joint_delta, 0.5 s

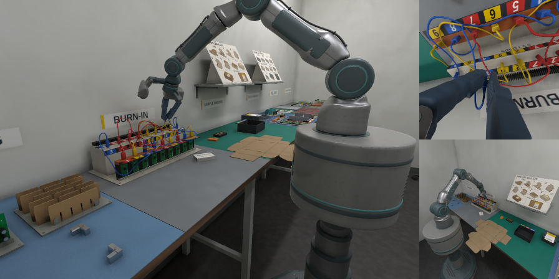R joints -14 45 83 -19 31 59, 746 134 995, 39 -8 -92, 48 86 13, 9. Torso joints 244. Base. Camera -37 881 1177, 55 -79 -27, -82 -57 0

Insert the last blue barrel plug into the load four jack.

R505563450463477528491 B500500500
